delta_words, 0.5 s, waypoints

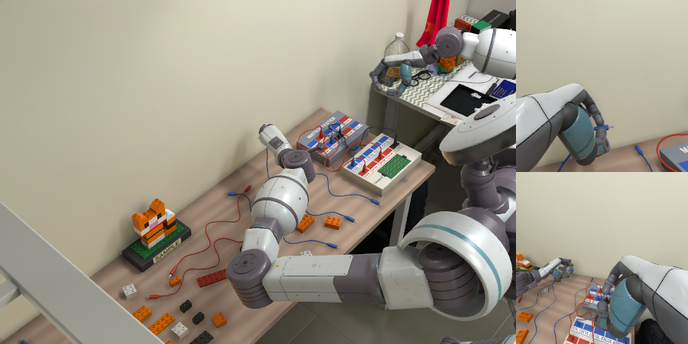R 386 1288 1745, -38 82 -43, -75 0 66, 6, tips 24 39 134, 26 78 135, 9 54 92. L 27 1444 1695, -9 72 69, 67 55 -50, 0, tips 25 -43 133, 27 -68 136, 9 -56 78. Camera 1560, -1 68 73, 100 1 0

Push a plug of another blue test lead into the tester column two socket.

R right 0 open 1t500500500i499499500m500500500 L right 29 up 39 away 17 tipaway 1 cw 21 tipleft 22t501492496i501508496m500500500
